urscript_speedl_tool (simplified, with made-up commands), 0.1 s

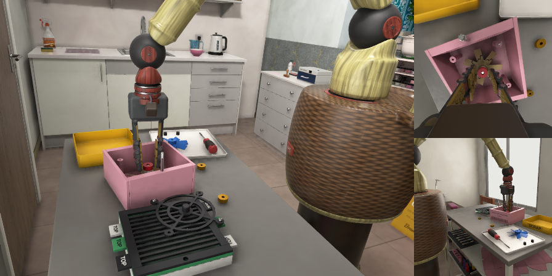R -131 357 699, 0 100 0, 95 0 31, 34. Camera 434, 3 37 93, 100 -7 0

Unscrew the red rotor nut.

speedl(in_tool([0.000, 0.000, 0.000, 0.00, 0.01, 2.11]), a=5)
rq_move(189)
